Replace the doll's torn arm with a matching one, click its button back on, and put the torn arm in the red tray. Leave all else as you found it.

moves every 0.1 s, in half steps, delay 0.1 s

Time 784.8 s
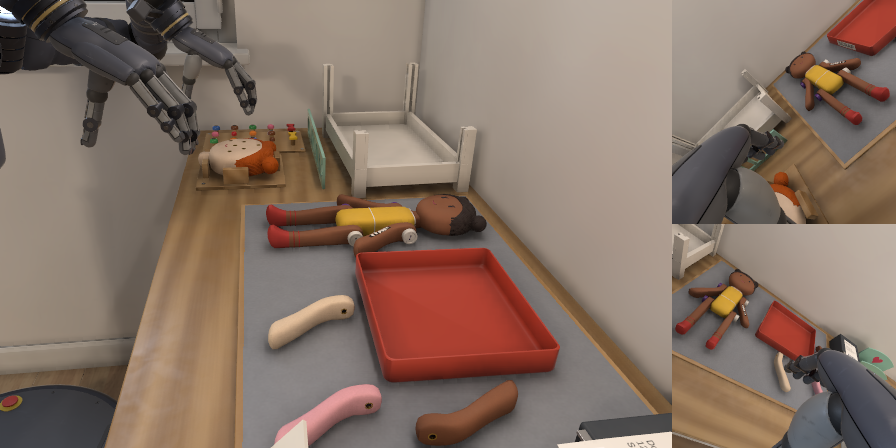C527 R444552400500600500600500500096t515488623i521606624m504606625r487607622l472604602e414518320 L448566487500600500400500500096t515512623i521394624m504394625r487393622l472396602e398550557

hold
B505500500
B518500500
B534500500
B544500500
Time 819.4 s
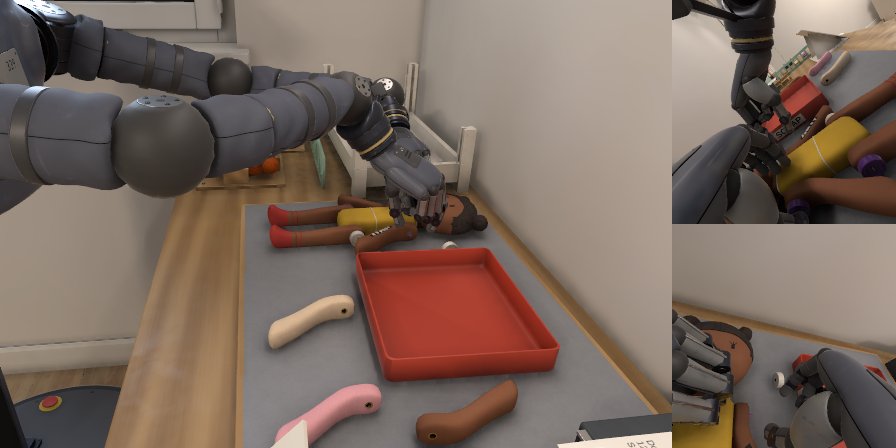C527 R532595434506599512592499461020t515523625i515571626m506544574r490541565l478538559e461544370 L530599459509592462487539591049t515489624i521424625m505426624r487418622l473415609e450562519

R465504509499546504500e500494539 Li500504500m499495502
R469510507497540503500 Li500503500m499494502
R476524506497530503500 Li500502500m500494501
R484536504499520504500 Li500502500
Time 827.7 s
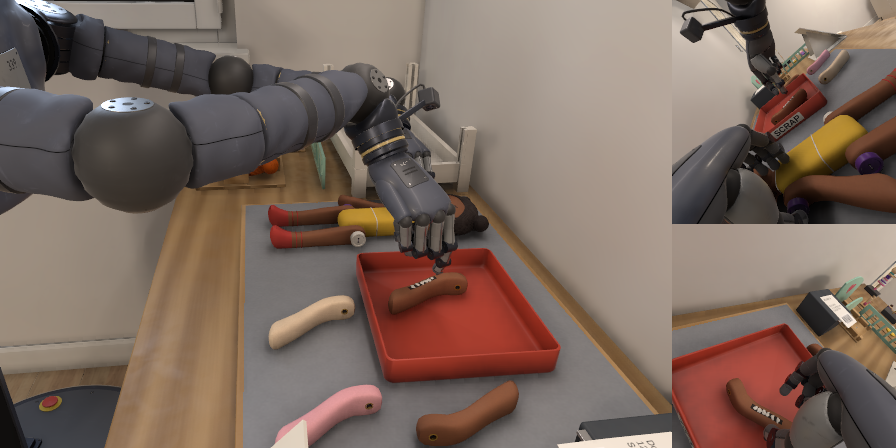C527 R530589398508599506557500418022t515521624i515572625m507544574r490540566l478539559e459541355 L530599459508593464487537592055t515488624i521419626m504419625r487418621l473415609e450561519

R502502499
R502502499 Lm500501500
R502502499
Lm499500500
hold
Rt500499500i500502500m499500501 Li500501499
Rt500492502i501510502m499501512
Rt500480501i504521501m498510532 Lm500500501
Rt500472500i504524500m498539547 Lm500499501
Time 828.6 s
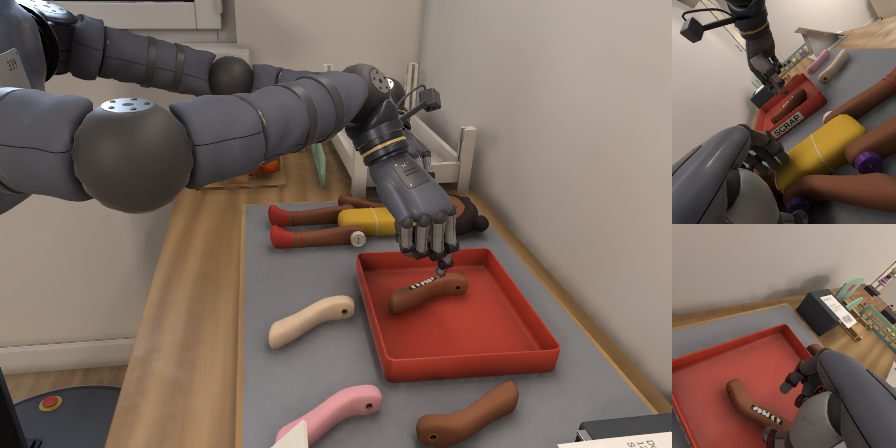C527 R531589398508599506557500418029t515517625i516579627m506543581r490540566l478539559e459541355 L530599459508593464487537592055t515488624i521418625m504419624r487418621l473415609e450561519

Rt500474497i506521498m501559538
Ri505514497m502547519 Li500501501
Rm502528502 Lm500499502
Ri502503499m501511499 Li500502501
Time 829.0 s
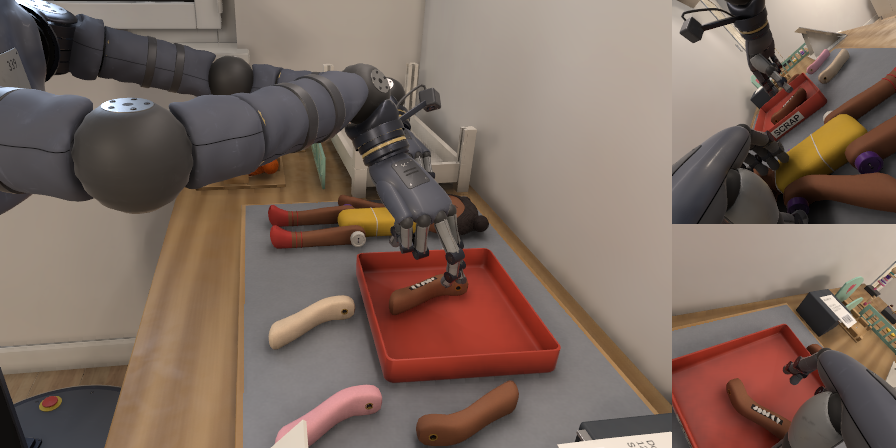C527 R531589398508599506557500418096t515489623i522603625m506599626r490540566l478539559e459541355 L530599460509593464487537592055t515488624i521418625m504419625r487418621l473415609e450561519

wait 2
Lm499499501
Lm499498501
R502502499t500508501i500497500m500496500
R503502490t500517501i500488500m500488500
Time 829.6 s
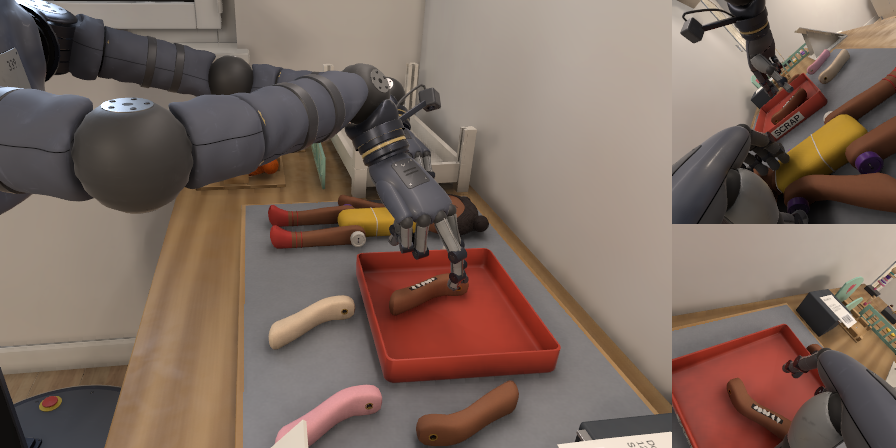C527 R530589398508599506557500418096t515488623i524604625m507606625r490540566l478539559e459541355 L530599460509593464487537592055t515488624i521418626m504418626r487418621l473415609e450561519

R502502478t500516501i500489500m500487500e498492485
R501502465499500502500t500513500m500488500
R503502457497500503500t500514500i500491499m500488500
R503504447t500515500i500488500m500488500 Li500502499m501500500
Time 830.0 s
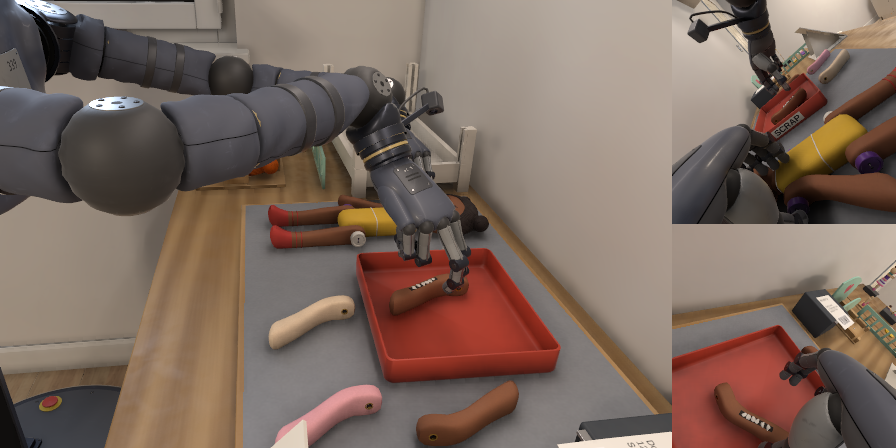C527 R531589392508600505557500418071t515506624i523592625m506592625r490540566l478539559e458540352 L530599460509593464487537592056t515488624i521418626m503417626r487418621l473415609e450562519

R502504438499498504500t500513500i500488500m500488500
R501504434499498504500t500504500i500488500m500488500
R503504435497500503500t500502500i500495500m500494500 Li500502500
R503504435t500501500i500495500m500495500e481494460 Lm500501500
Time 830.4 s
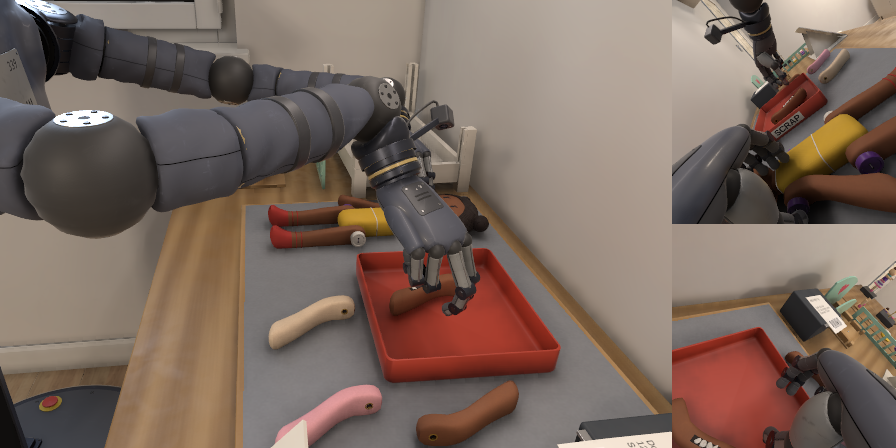C527 R531590379505600504557500418043t515519624i523576625m506576625r490540566l478539559e455540343 L530599459509593464487537592056t515488624i521418625m504417625r487418621l473415609e450562519

R503504435497500503500t500502500i500497500m500497500 Lr500499500
R503506435t500502500m500498500
R503508435499498504500t500501500m500499500
R503508435497498503500t500506499i500497499m500497499r500500499 Li500502501
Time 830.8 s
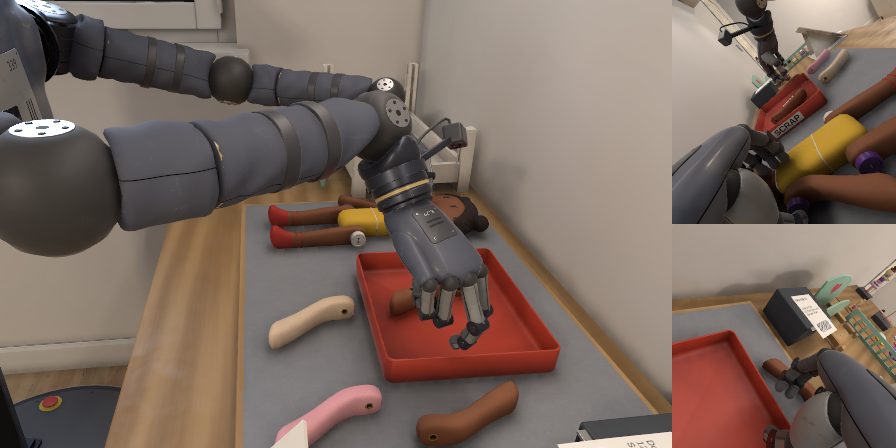C527 R531591364503600502558500418037t515520624i523573625m506573625r490540566l478539559e451540336 L530599459509593464487537592056t515488624i521418625m504417625r487417621l473415609e450562519

R502508436t500501500i500499500m500499500r499500500 Lm500502500
R500508444498500501500
R502506451497500503500i500501501e488494482
R504506462
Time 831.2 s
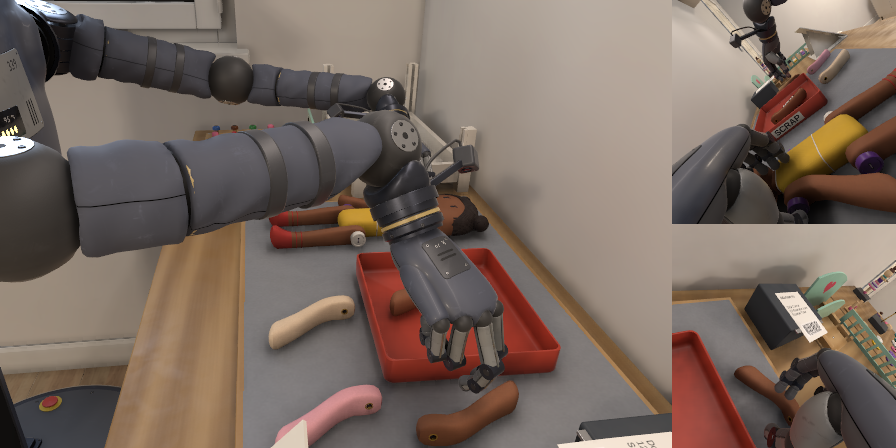C527 R531592351501600501558500419034t515522624i523572625m506572625r490540566l478539559e447541329 L530599460508593464487537592055t515488624i521418626m504418625r487417621l473415609e450561519

R503504472t500499500
R500504485
Li499502500
hold
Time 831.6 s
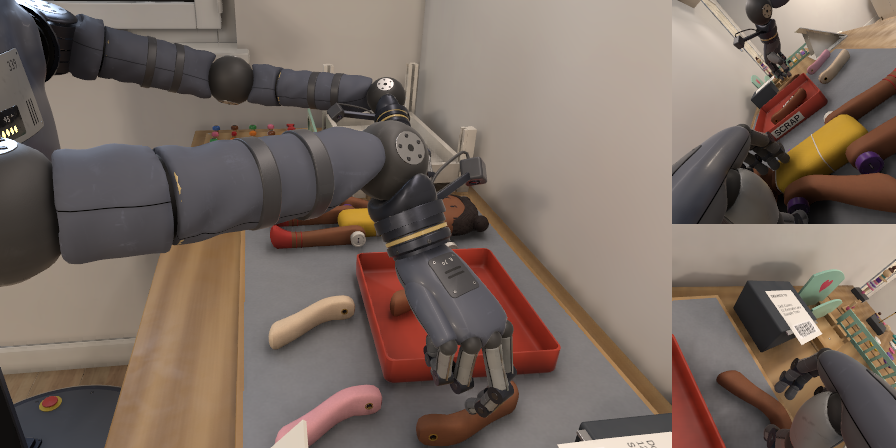C527 R531593346500600500558500419036t515521624i523572626m506572625r490540566l478539559e446540327 L530599460508593464487537592055t515488624i521418626m504418625r487417621l473415609e450561519

R502502501
Lm500502500
Li500501500
hold
hold
R501500502
Lm500501500
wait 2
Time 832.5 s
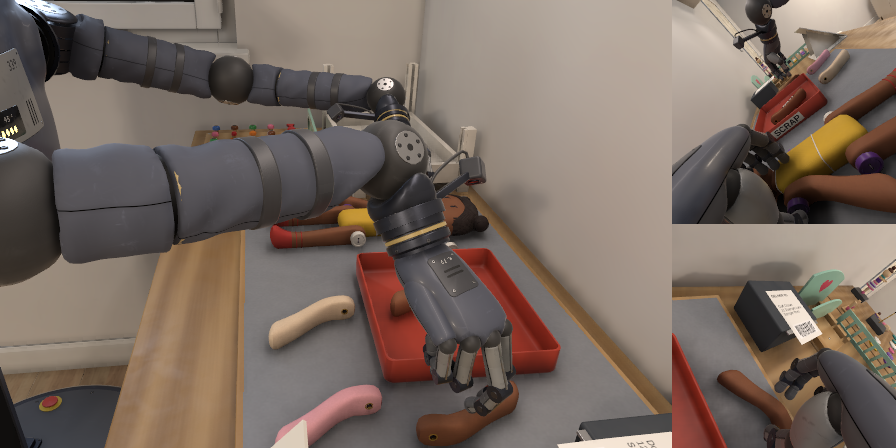C527 R531593346500600500558500419036t515521624i523572626m506572625r490540566l478539559e446540327 L530599459508593464487537592055t515488624i521418625m504418625r487417621l473415609e450561519

R517508496
R531514492501502502500
R529528493
R519536497500502500500
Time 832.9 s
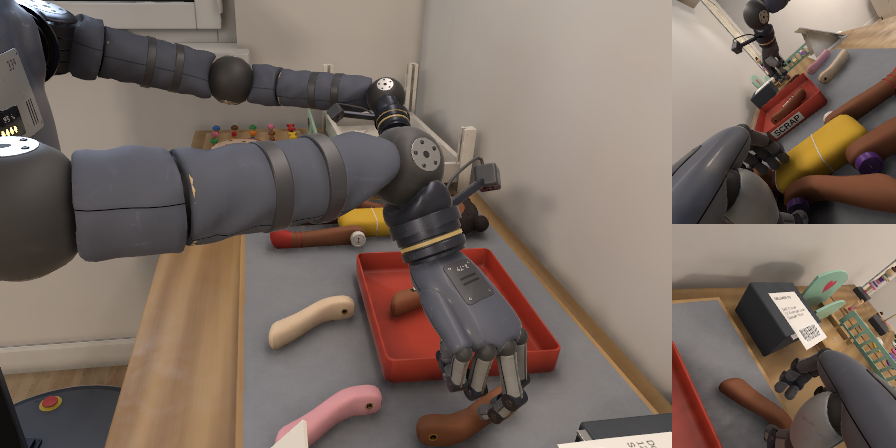C527 R535595345499600501558501418036t515521624i523572626m506572625r490540566l478539559e447541329 L530599459508593464487537592055t515488624i521418625m504418625r487417621l473415609e450561519

R509538498
R502532499
R502520499
R502508501
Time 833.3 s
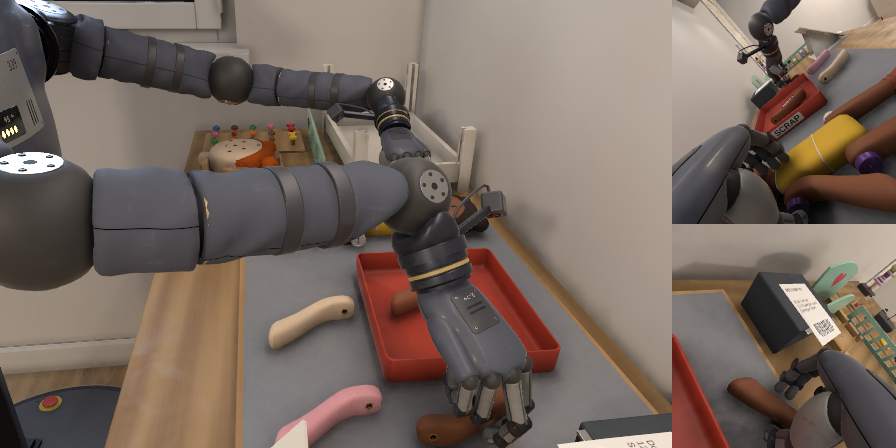C527 R536602345499600500557501418036t515521624i523572626m506572625r490540566l478539559e449545332 L530599459508593464487537592055t515488624i521418625m504418625r487417621l473415609e450561519

hold
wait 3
Rt500505500i500494499m500495500
R502500499
Ri500494500 Li501501500
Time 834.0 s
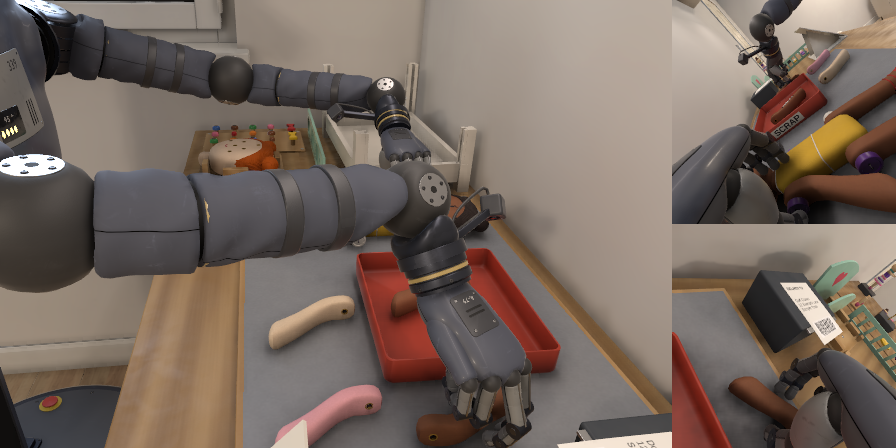C527 R537602345500600500557500418034t515522624i523571626m506571625r490540566l478539559e449545332 L530599459508593464487537592055t515488624i521418625m504418625r487417621l473415609e450561519

Rt500504500i500496500m500495500
Rt500504500i500496500m500495500
R500498500t500504500i500495500
R500482500t500504500i500496500m500495500
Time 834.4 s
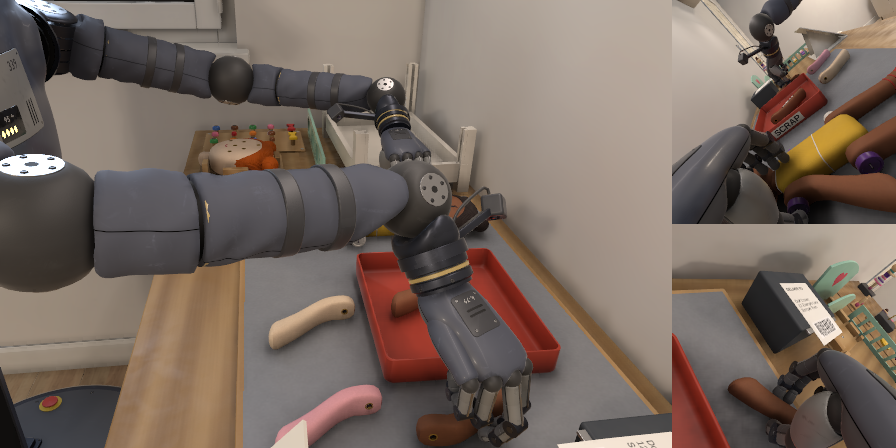C527 R537602345500600500557500418022t515528624i523564625m506564625r490540566l478539559e449545332 L530599459508593464487537592055t515488624i521418625m504418625r487417621l473415609e450561519

R502462501t500504500i500496500m500495500 Li500501500
R498446506500490500500t500499500i500499500m500495500e491468485
R490444514500478500500t501510497i499495498m500497498r501501499
R481464524500462500500t502521493i499491497m499493496r501500497l501500498
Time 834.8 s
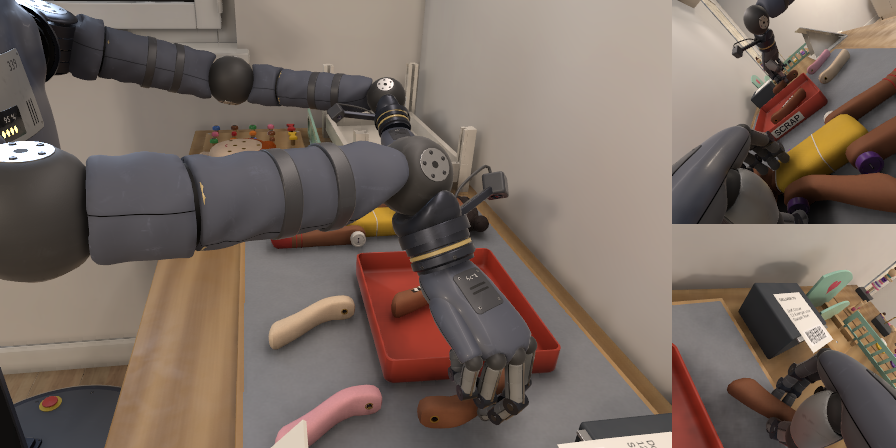C527 R536595345500600500560500420017t515529625i524561626m507560626r490540566l478539559e448541331 L530599459508593464487537592055t515488624i521418625m504418625r487417621l473415609e450562519

R477490533500446500500t503530488i498487495m499489494
R476500537500438500500t503528489r500500497l501500497 Li500501500m500502500
R474502537500438500500i498486495m499487494r500500497
R473502539502438501500l500500498e470496465
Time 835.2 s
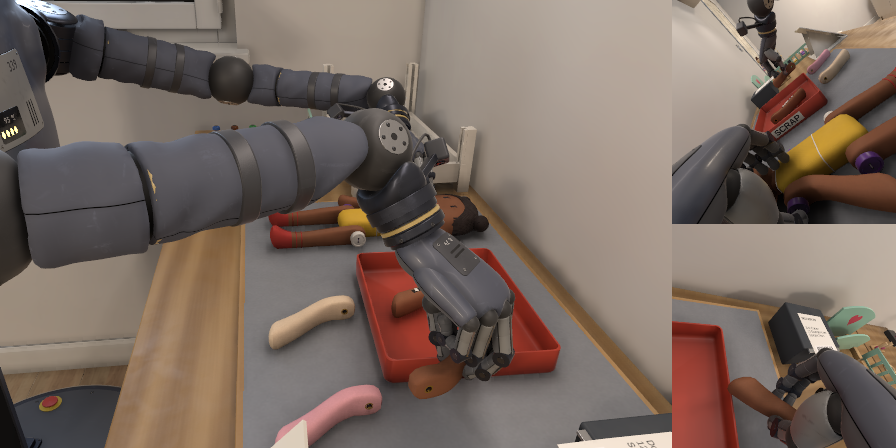C527 R531590352500600500585500447014t515532624i524560625m506560625r491540563l479539557e442539322 L530599459509593464487537592055t515488624i521418625m504418625r487417621l473415609e450562519

R473502539502438501500r500500497l500500498
R474502537500438500500
R474502537500438500500i497486495r500500497l500501498
R474502537501440502500
